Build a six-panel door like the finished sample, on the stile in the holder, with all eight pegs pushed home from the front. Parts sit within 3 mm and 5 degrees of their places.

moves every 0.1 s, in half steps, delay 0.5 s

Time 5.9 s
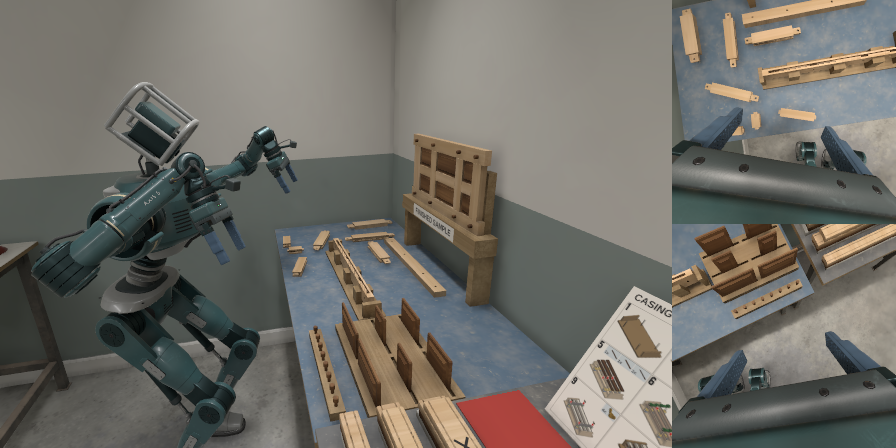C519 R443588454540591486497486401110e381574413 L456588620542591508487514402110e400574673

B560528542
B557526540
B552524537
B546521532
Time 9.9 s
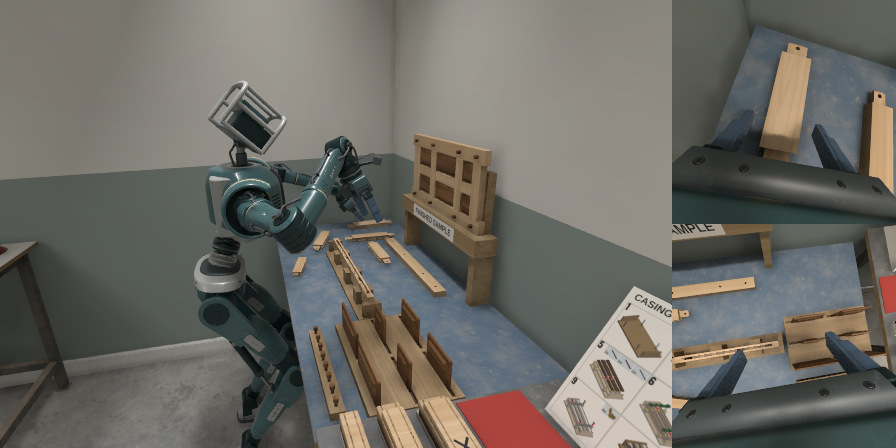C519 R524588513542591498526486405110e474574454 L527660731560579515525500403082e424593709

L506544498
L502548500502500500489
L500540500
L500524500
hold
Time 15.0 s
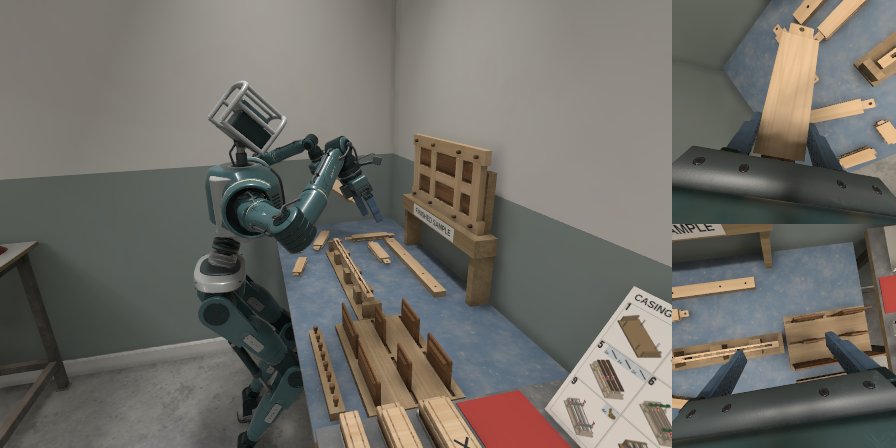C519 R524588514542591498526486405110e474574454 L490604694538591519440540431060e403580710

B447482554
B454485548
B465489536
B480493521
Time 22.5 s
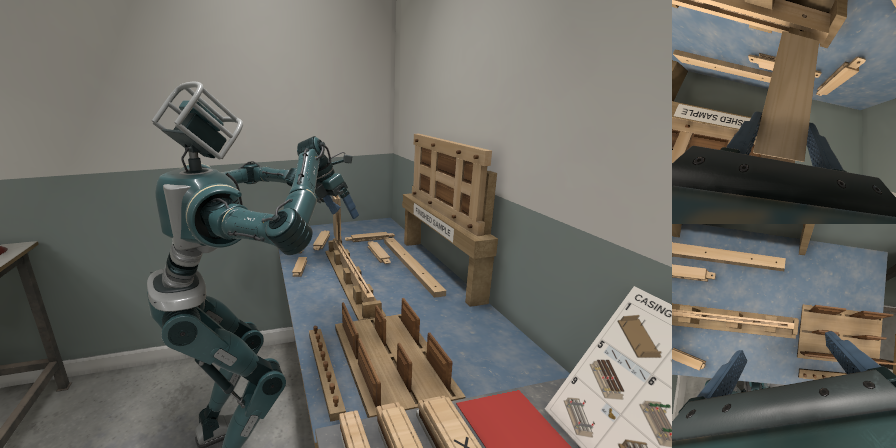C519 R504588523541591509550486415110e471574452 L498615633577562515480500598060e401585676

L500526500e496506502
L500516500
hold
hold
hold
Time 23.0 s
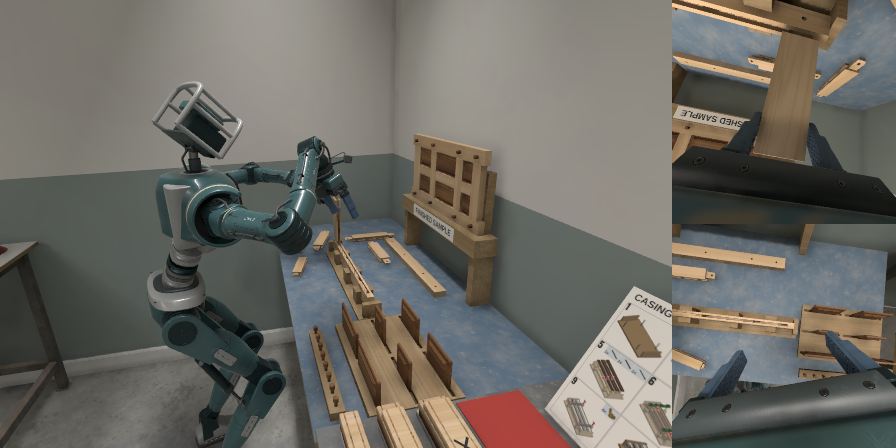C519 R504588522541591509550486415110e471574452 L498619633577562515480501598060e401587676

L500502500500500500514
L500500500
hold
L500498500
hold
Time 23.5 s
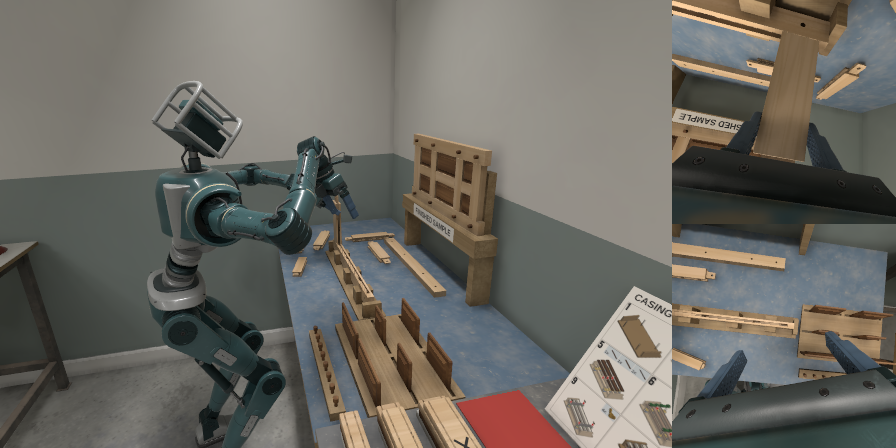C519 R504588522541591509550486415110e471574452 L498620633577561515480500598060e400587676

hold
hold
R507510493498492502460 L478482496
R519522484496482506460 L455466492498498500500
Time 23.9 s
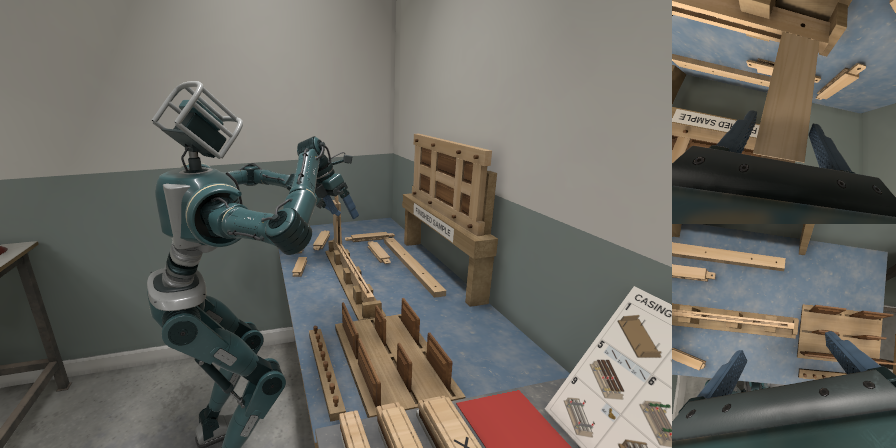C519 R504588522541591509550486415110e471574452 L498620633577561515480500598074e400587676

R532536473495472508460 L439456495492492501500
R541546467493466509460 L434460505484484501500
R545554462493464509460 L441472517476476502500
R545552462495462508460 L450484526472472504500
R547552460497462508466 L458492531472472504500
R545552462497462508500 L461494533472472502500
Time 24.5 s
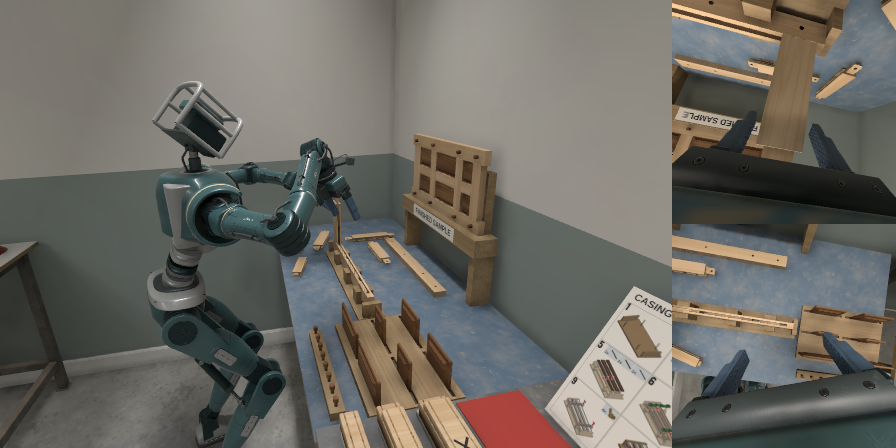C519 R507591520538592511558486420094e468576449 L492615632577562516479502598074e396584678

R545550462499462508500 L463496535474470502500
R545550462498462506500 L463496535474470502500
R545550462500462506500 L465496533474470502500
R543550464500462506500 L463496533474470502500
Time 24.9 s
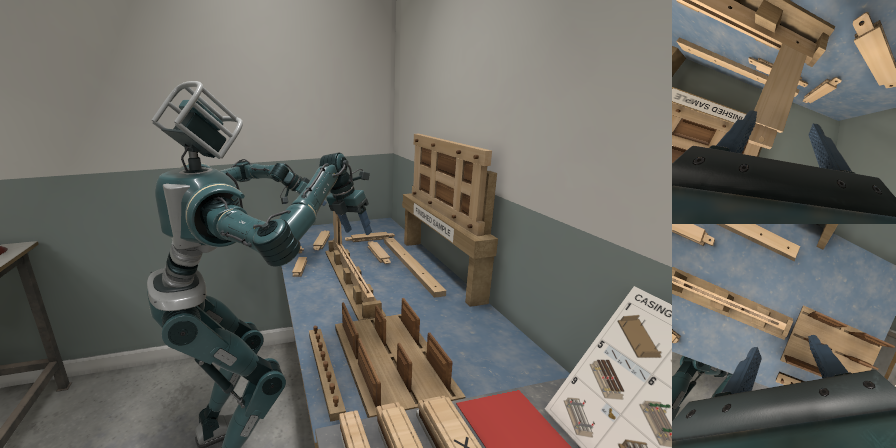C519 R516602513528595516578488439058e464579445 L480610636573566517463518591074e388583682

R543550464500462504500 L465498533476470502500
R545550462500462504500 L465496533476470502500
R547550462502462504500 L465496533476468502500
R547552462504462504500 L465496533478468500500
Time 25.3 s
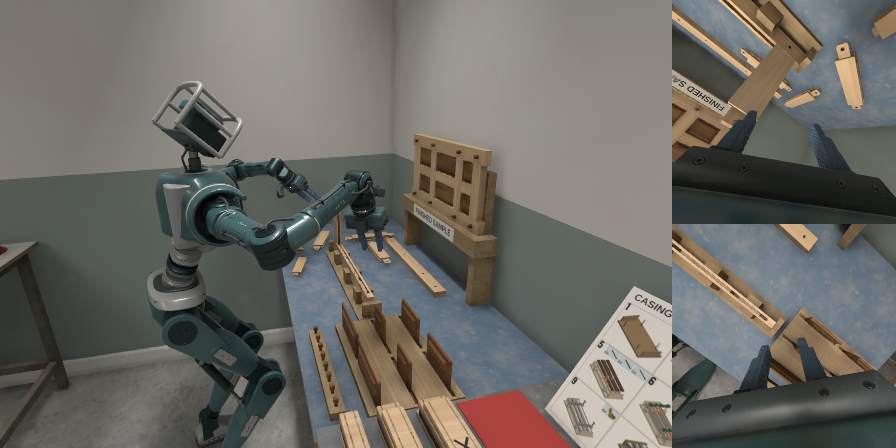C519 R526613504517596521592492462037e463580444 L472609643569570519444534576074e380583684

R545556462506462504500 L465498533478468500500
R543556464506464504500 L465496533478468502500
R532556475504472502500 L465496533478468502500
R517552487502482500500 L467496533480468500500
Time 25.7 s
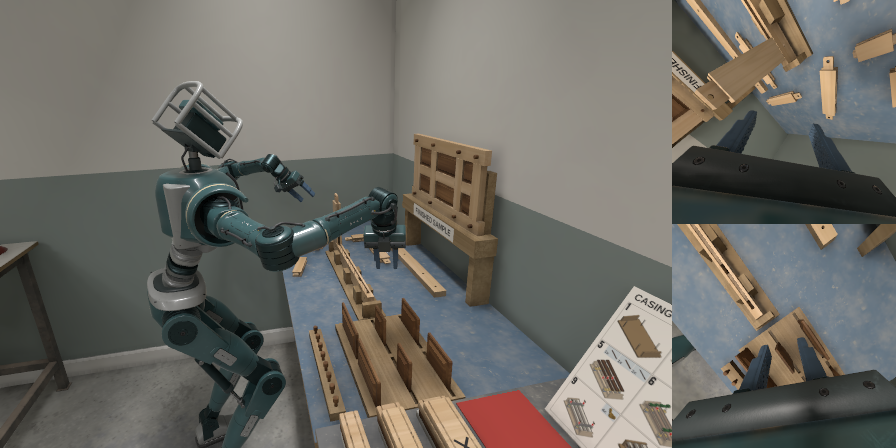C519 R535623497506597525599497489037e467582448 L465608650563575521429545555074e372583685

R506538496 L465498533480466500500
R502522498 L464496531480466500500
R500508500500500500500 L465496533480466500500
L465496533482466499500
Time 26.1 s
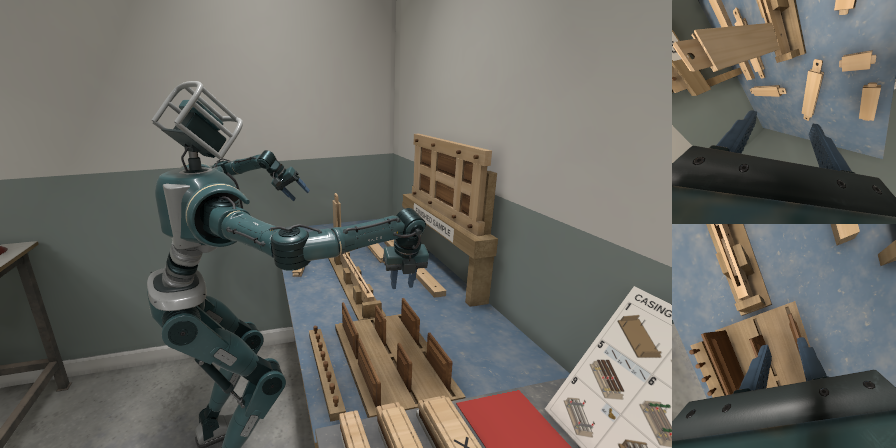C519 R545637489495595530599500517037e475586455 L456607658557579523418552525074e364583685

R500500500 L465496533482466499500
L465496533482466499500
L465496533482464499500
L463494533484464499500
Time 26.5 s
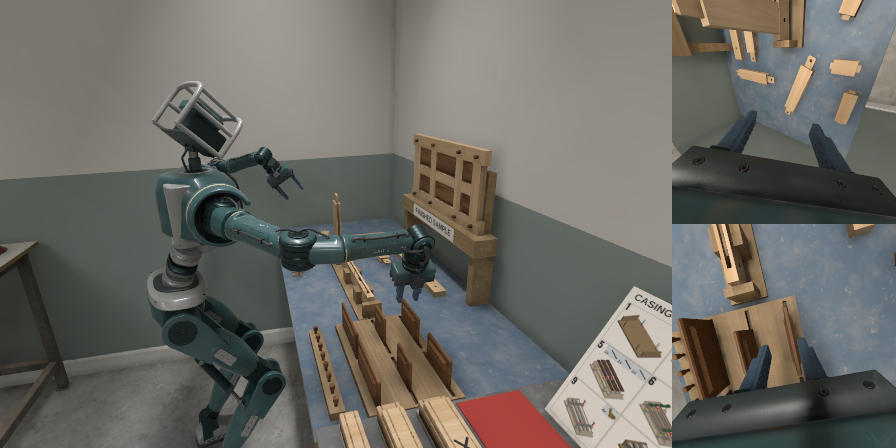C519 R546642488494595530598500521037e476587456 L450606664553582524416554500074e356582685

L463494533484464499500
L463496533484464499500
L465496533486464499500
L463496533486464499500
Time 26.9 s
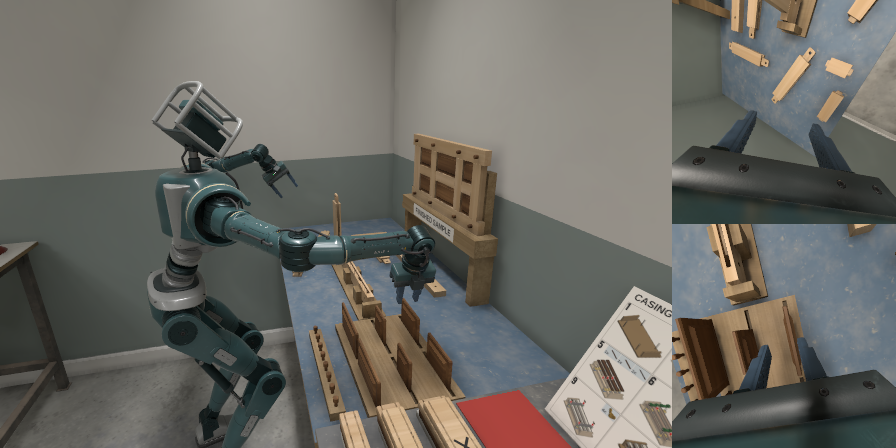C519 R546642488493595530598500521037e476587457 L442606671547585525420553472074e349581684

L465494533486464499500
L465496533488464499500
L470496529490468499500
L474498522490472499500
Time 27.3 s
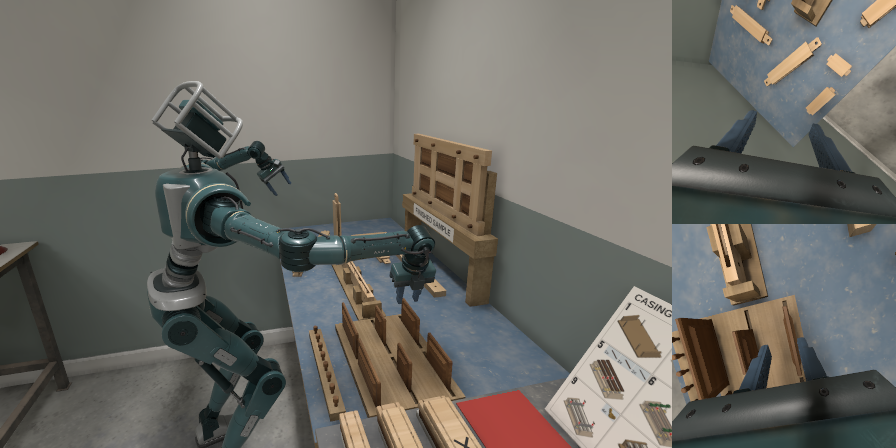C519 R546642488493595530598500521037e476587457 L434605678541587527431549446074e343581683

L485498513494480500500
L493498507496486500500
hold
hold
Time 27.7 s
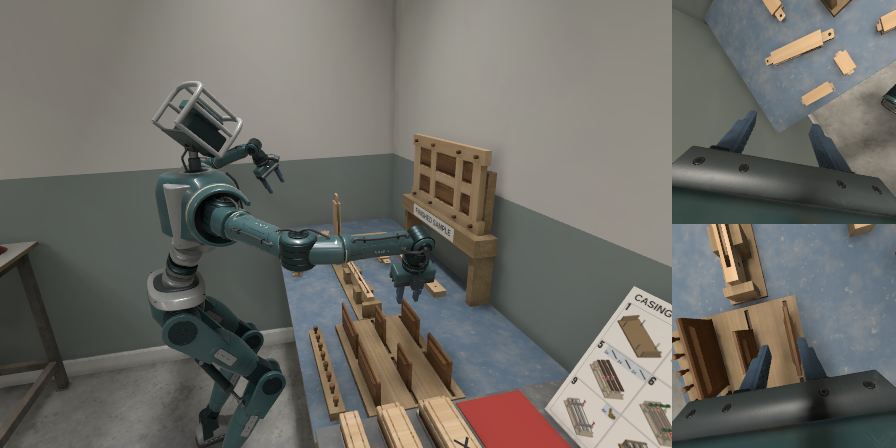C519 R546642488493595530598500521037e476587457 L427604685535590528449543426074e338580681

hold
R510508505500498500500
R519518509498498500500
R515538509498498500500
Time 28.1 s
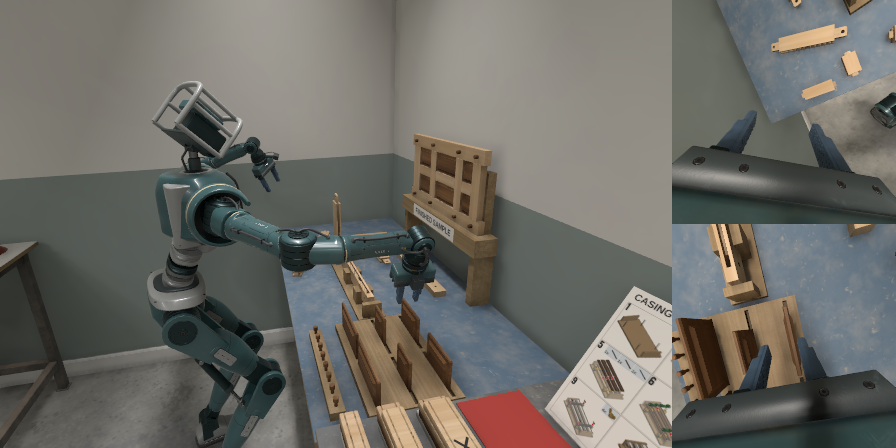C519 R546642488493595530598500521037e476587456 L424603688531591528460540418074e337580681

R506556504e507508511
R502564500e503512508 L500500500
R502560500500500500489
R500546500
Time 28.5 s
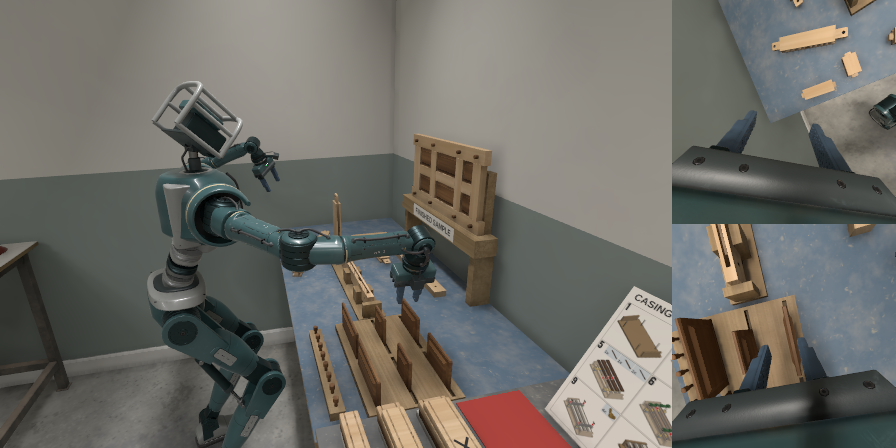C519 R547643489493595530598500522037e478588459 L424603688531591528460540418074e337580681

R500528500
R500510500
hold
hold
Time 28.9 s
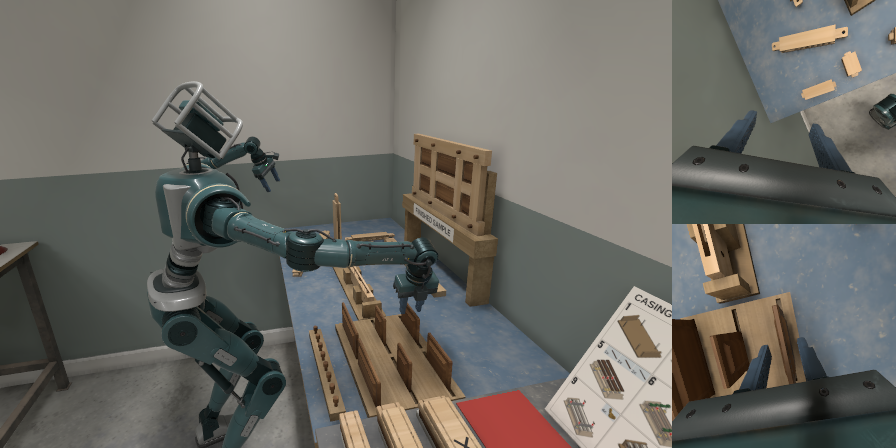C519 R549655489493595529598500522037e479591462 L424603688531591528459540418074e337580681

R500500500500500500473
hold
hold
hold
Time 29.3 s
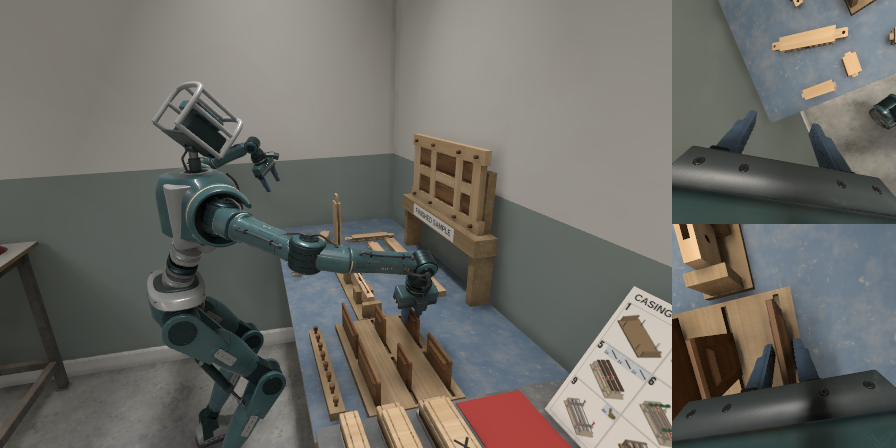C519 R548660489493595529597501522026e479593462 L424603688531591528459540418074e337580681

hold
hold
R500492500
R500478500
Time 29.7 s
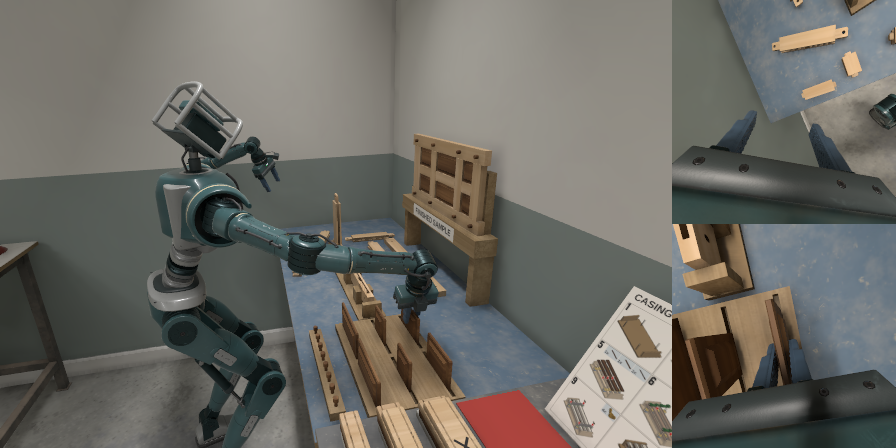C519 R549660489493595529597501522016e479593462 L424603688531591528459540418074e337580681

R500458500
R498442500
R500442500
R500460498
R500480500
hold
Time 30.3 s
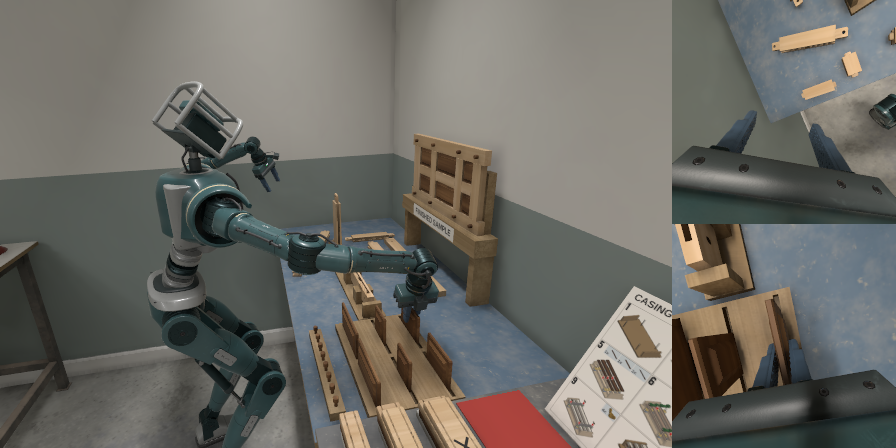C519 R549657489493595529598501522016e479591462 L424603688531591528459540418074e337580681

hold
hold
R497492510
R492482523
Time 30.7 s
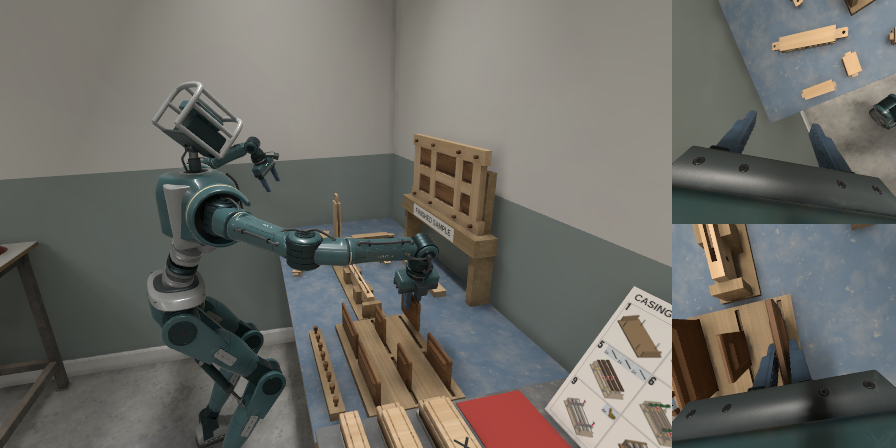C519 R548647489493595529597501522016e478589460 L424603688531591528459540418074e337580681

R485472543
R479468560
R472460578
R467454591502500500500e502482500
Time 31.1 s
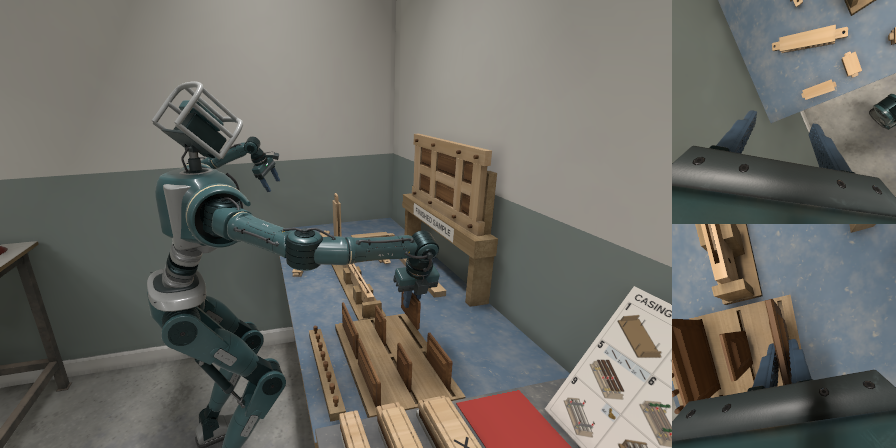C519 R548646490493595529597501522016e478589460 L424603688531591528459540418074e337580681

R466452599e507482507
R464452599
R464452599 L500500500
R466450597
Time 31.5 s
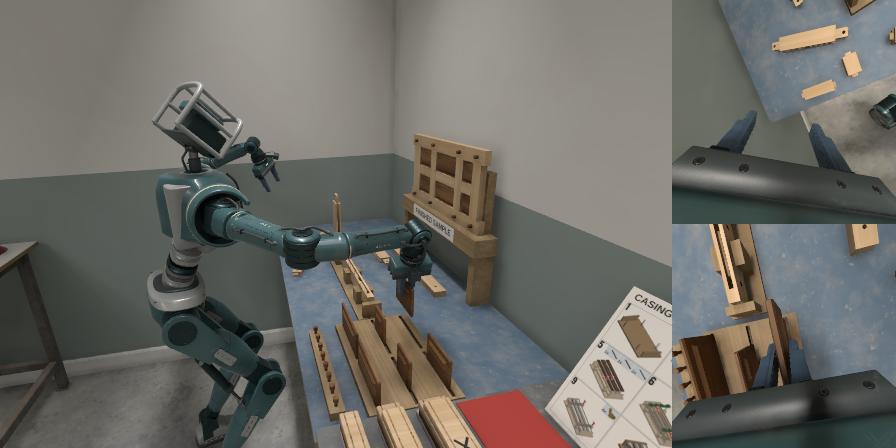C519 R544640502493595529598500522016e478587459 L424603688531591528459540418074e337580681

R466452597
R466452599
R466452597
R466450599e526478554
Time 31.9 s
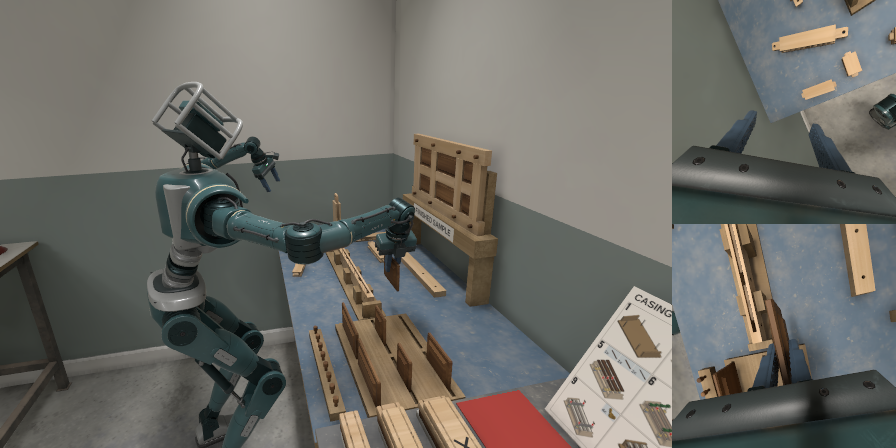C519 R537630522493595530598500522016e480584462 L424603688531591528459540418074e337580681

R466452597
R466452597502502500500
R466452597
R466450599
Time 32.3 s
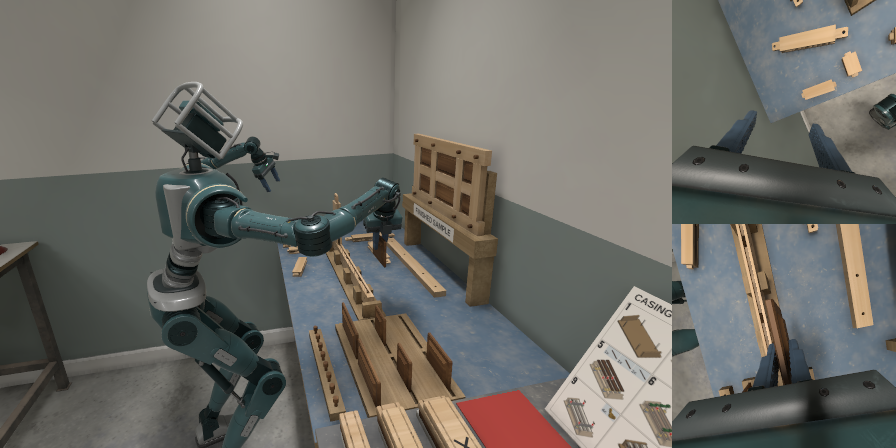C519 R529618546493595530598500522016e485582470 L424603688531591528459540418074e337580681

R466452599e516468579
R466452599
R466452597
R464452597
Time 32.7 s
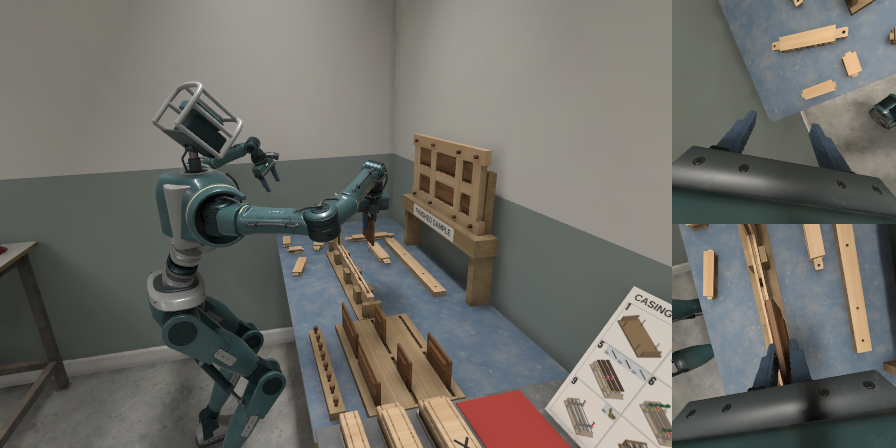C519 R522610564494595530598500521016e490577483 L424603688531591528459540418074e337580681

R464452597
R466454597
R473464584e482466578
R479478566
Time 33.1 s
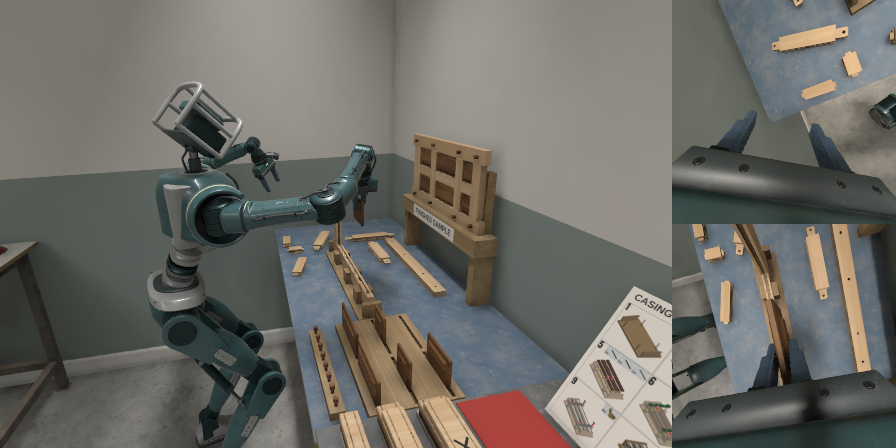C519 R515599584493595530598500521016e493571501 L424603688531591528459540418074e337580681

R486490545
R492500531
R497502516
R499502508
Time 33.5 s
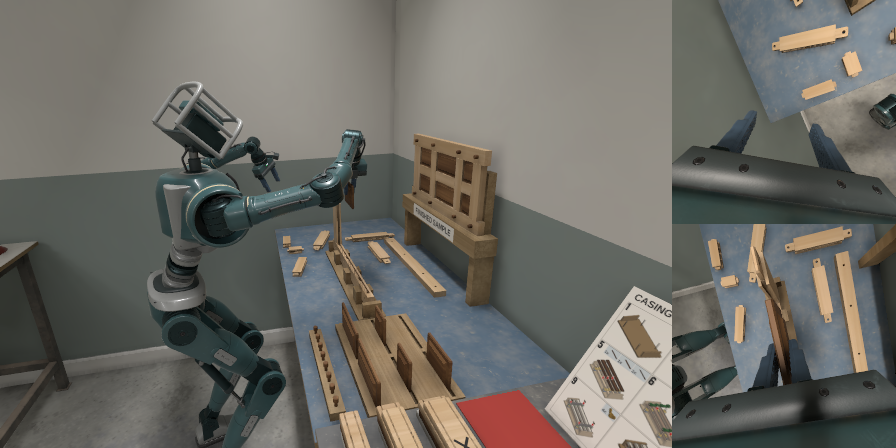C519 R508590604493595530598500521016e491564520 L424603688531591528459540418074e337580681

hold
R500500502
hold
hold
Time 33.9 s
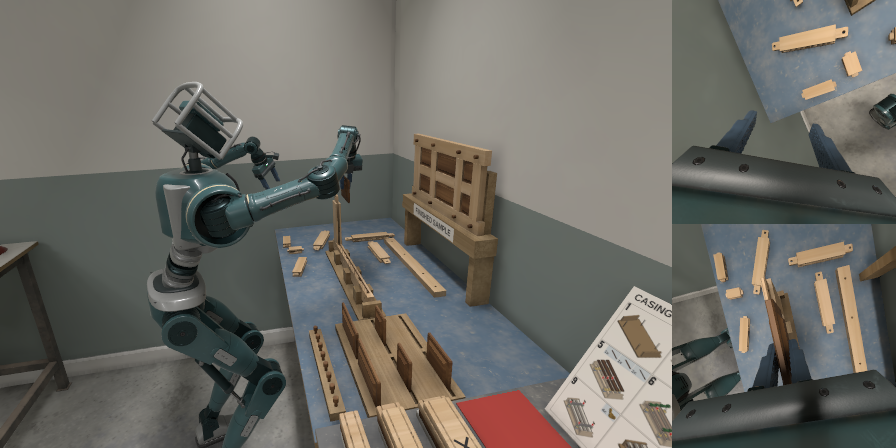C519 R506590611494595531598500521016e489563527 L424603688531591528459540418074e337580681

hold
R483524507
R469544515
R475540512498498500500
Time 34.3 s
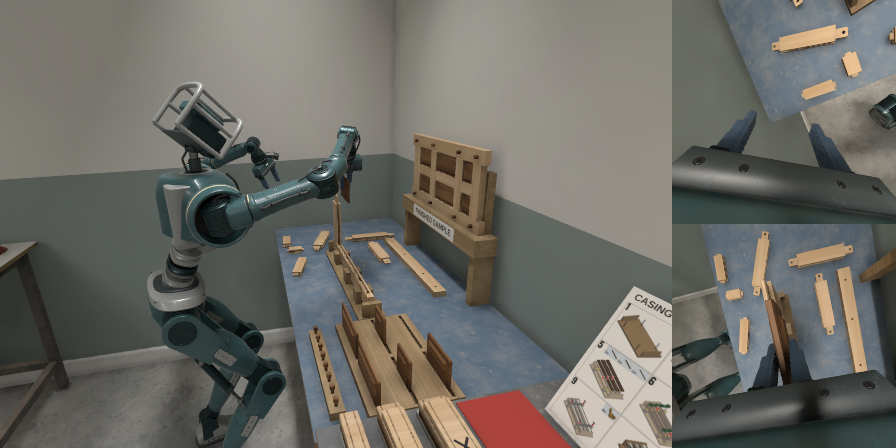C519 R506590612494595531598500521016e489563527 L424603688531591528459540418074e337580681

R490520505
R498514500500500500500
R500516500
R500516500
R500514500
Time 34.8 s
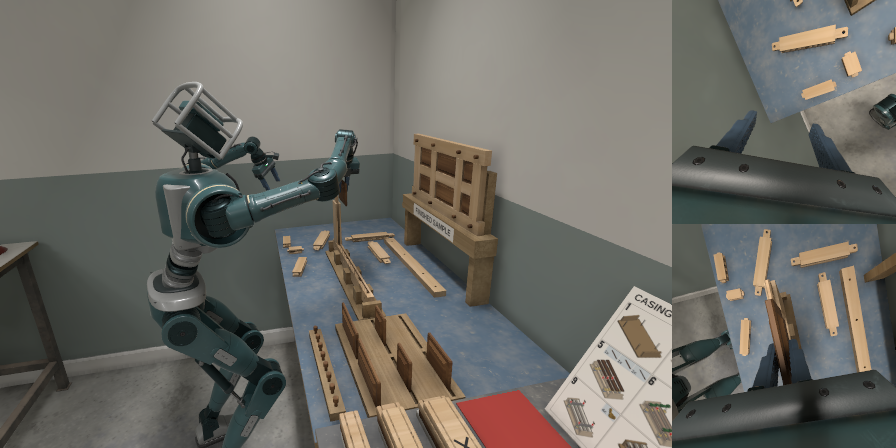C519 R502596614494595530598499521016e489566527 L424603688531591528459540418074e337580681

hold
hold
hold
R500514500
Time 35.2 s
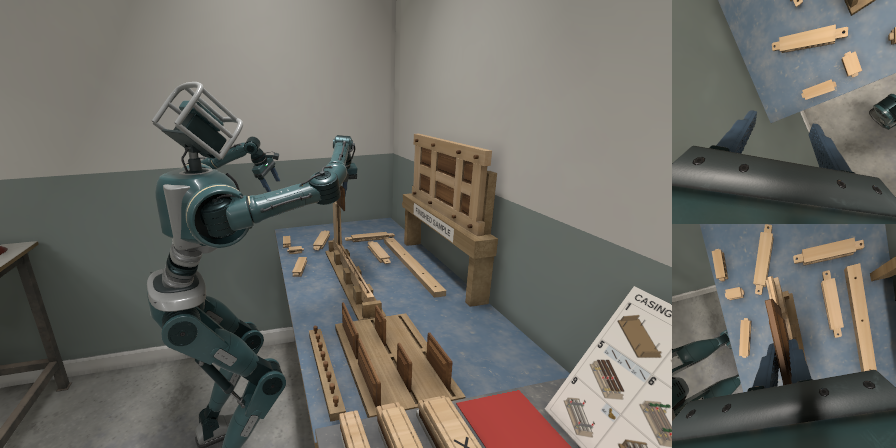C519 R501599614494595530598500521016e490568527 L424603688531591528459540418074e337580681

R500532500
R500558500
R502576500e507532487
R500590500
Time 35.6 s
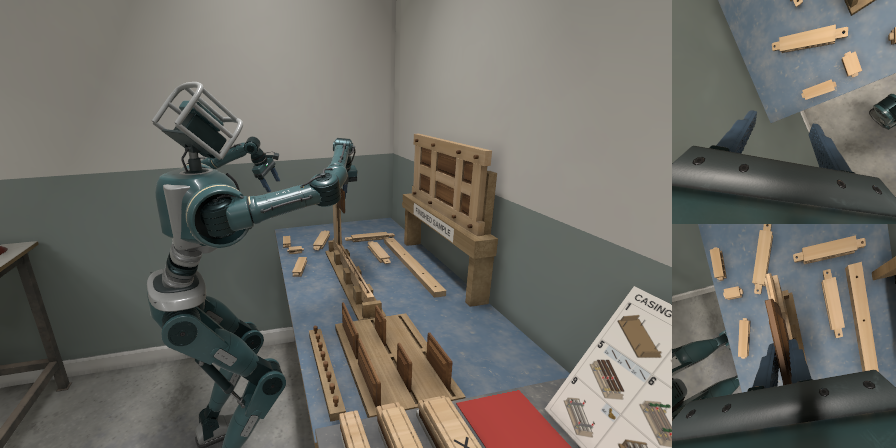C519 R501600614494595530598500521016e490569527 L424603688531591528459540418074e337580681

R500588500
R500588500
R500588500
R500590500
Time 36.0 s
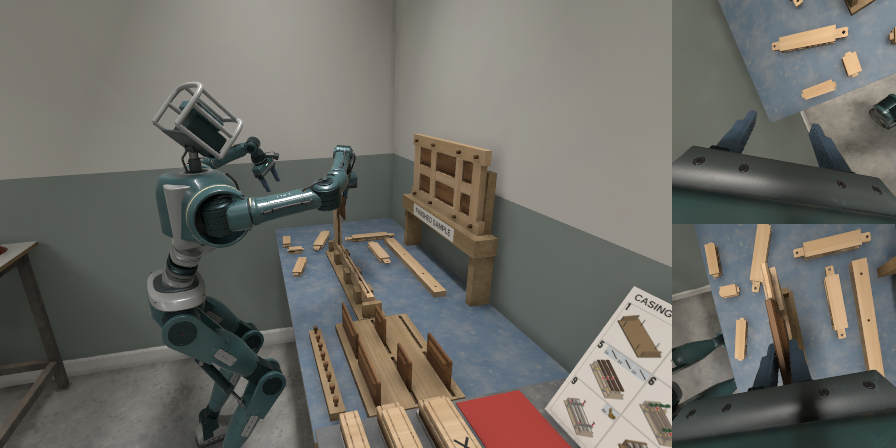C519 R501611614494595530598500522016e491574525 L424603688531591528459540418074e337580681

R500582502e498536500
R500558502
R500530502
R500516502
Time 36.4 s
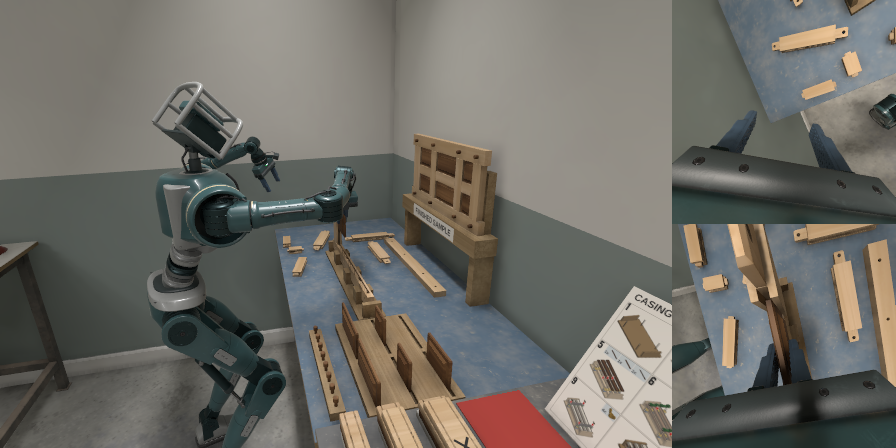C519 R501630614494595530598500522016e492584523 L424603688531591528459540418074e337580681

R500514502
R500512502
R502510500
R502506500
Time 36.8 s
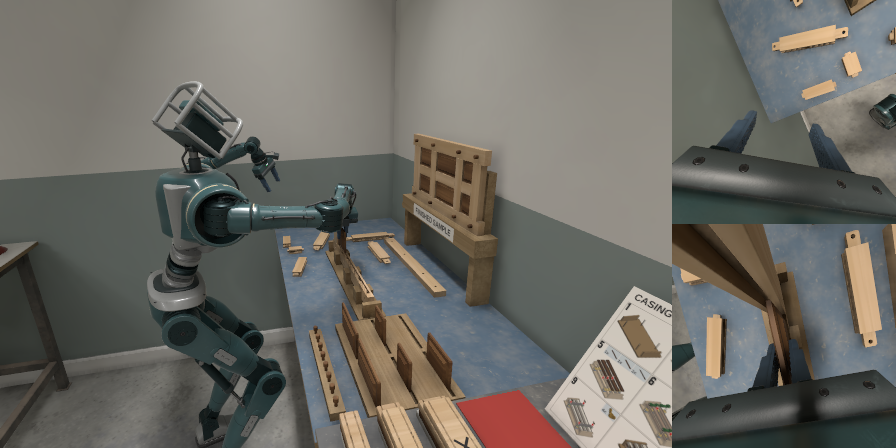C519 R501644614493595530598500522016e492590524 L424603688531591528459540418074e337580681

hold
hold
R502502500500500500514
R500502498
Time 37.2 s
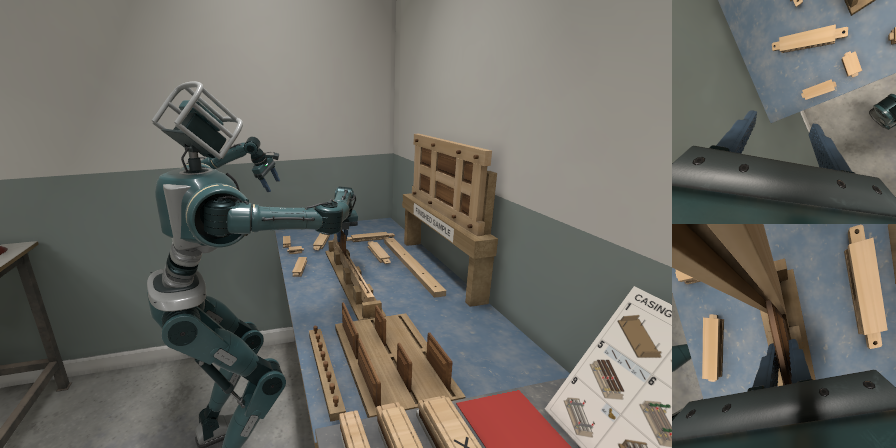C519 R501646615493595530598500522016e491591524 L424603688531591528459540418074e337580681

hold
hold
hold
hold
hold
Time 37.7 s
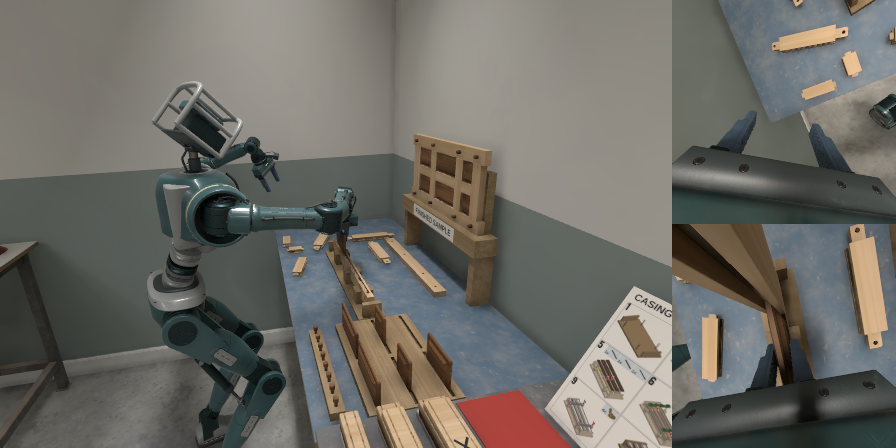C519 R501646615493595530598500522028e491591524 L424603688531591528459540418074e337580681

R502474494 L502512500500506504484
R503444484 L506528500499514510500
R506418473500504498500 L510546497499524516500
R507410463498510498500e509448465 L512560497499528518500
R503418444496520498500 L514566497499530518500
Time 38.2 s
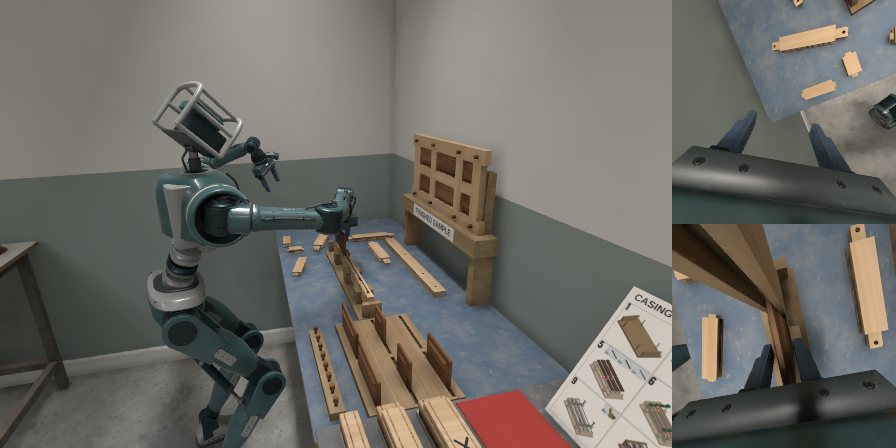C519 R501646614493595530598500522030e491591524 L424603688531591528459540418074e337580681

R502436426494528498500 L514566497497532516500e519506509
R501456416494534496500 L514564497497532516500e523504508
R501468414496536496500 L514562497497532516500
R499474414496538494500 L514562497495532516500
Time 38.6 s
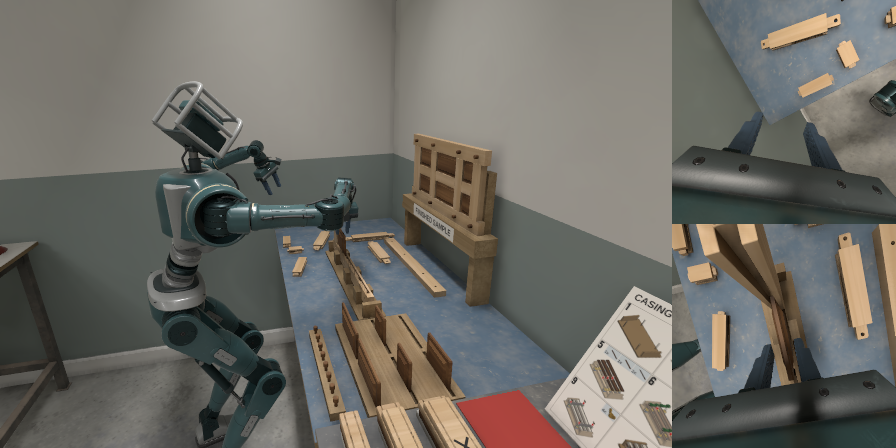C519 R502631609495595530598499518030e493584519 L426612687526594524444534425058e340582682

R501474416496538494500 L514562497495532516500
R501472416496538494500 L514564497493532515500
R499474418498538496500 L514562497493532513500
R500474420500536494500 L514562497493532513500
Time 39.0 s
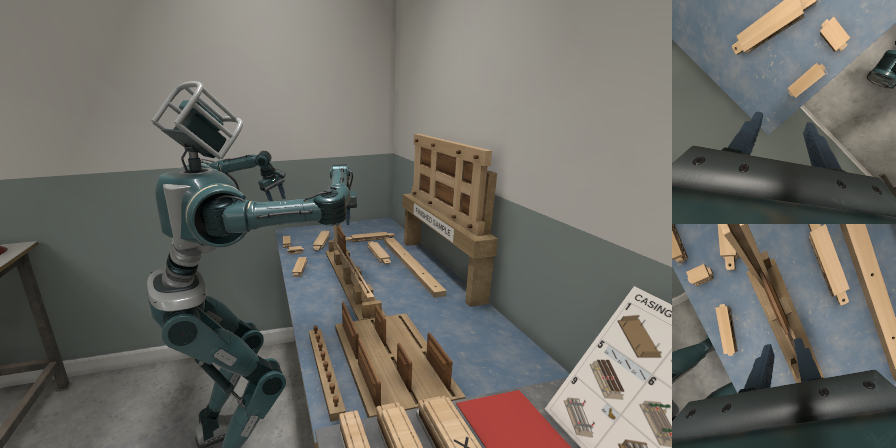C519 R502620593505596526600497495030e494577504 L429626687518597517424525440058e344583683

R502474420500536494500e479482434 L514566497493532513500
R501474418500536494500 L514568497493532513500
R499472418502536494500 L514568499493530511500
R499472418503536492500 L510564499495522508500
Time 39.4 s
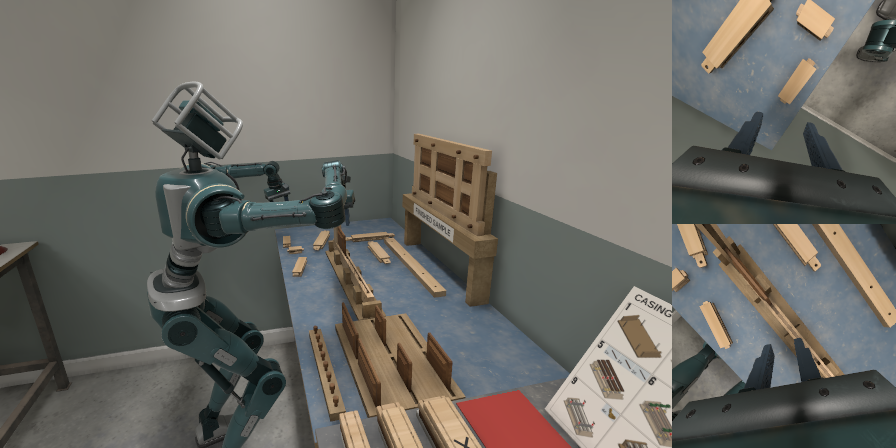C519 R502615575515596522595492468030e492574489 L432639686510599509410513458058e351587684

R499472418503536492500 L504556500496514504500
R499474416503536492500 L500536500
R499472416503536492500 L500520500500502500500
R500474426505532492500 L502508500
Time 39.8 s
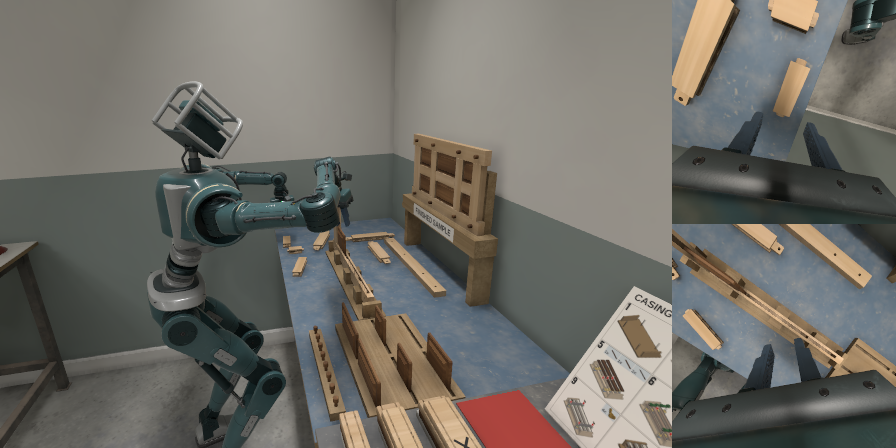C519 R502609558525595517582488445030e486571475 L435653686502600502402503480058e358591685

R501480440505526494500
R501486460504520494500 L500502500
R500494478502514496500
R499498492
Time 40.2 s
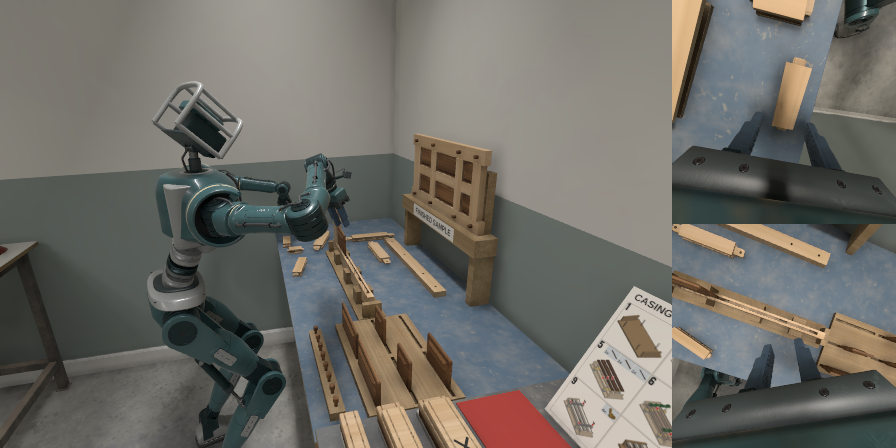C519 R502603540536593512564485425030e479572461 L435662686500600500401500487058e361594684

hold
R500500500
hold
L500502500
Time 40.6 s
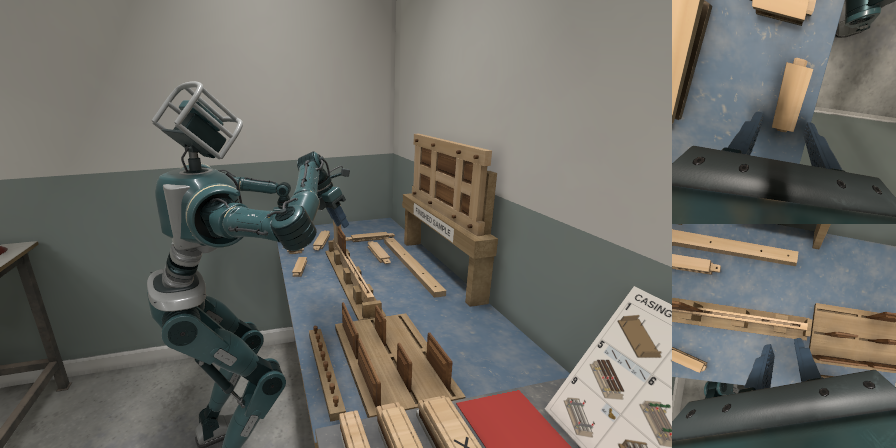C519 R502600531542590509551485415030e473573454 L435662685500600500401500487058e361594684

L498514502
L494528502
L496542500e504504500
L498548500500502500489
L502536500
L500524500
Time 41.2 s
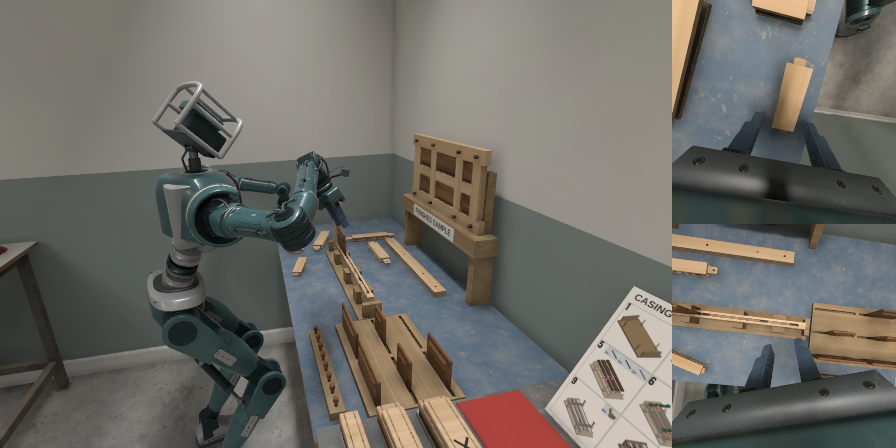C519 R502600531542590509550485415030e473573454 L435664686500600500401500487058e361595684

L500510500
hold
hold
L500502500500500500460
